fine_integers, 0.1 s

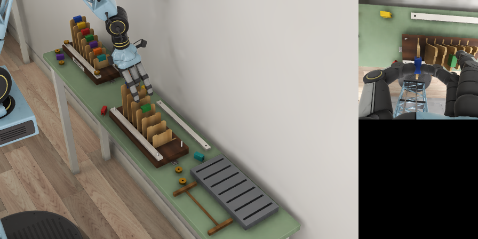R 577 15 190, 13 1 -99, 7 -100 0, 10, tips 0 -18 157, 30 95 176, 0 15 159, -30 95 176. Base. Camera -60 -1420 1284, 40 66 -63, 86 -51 0
57724,1477,18966,-31276,-1107,-2002,969,0,-1839,15659,3034,9472,17637,0,1460,15906,-3034,9491,17635,0,0,0

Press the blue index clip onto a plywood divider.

57690,1491,17676,-31296,-1116,-1905,0,0,84,14577,3034,9462,17644,0,-1567,13821,-3034,9452,17653,0,1,-1
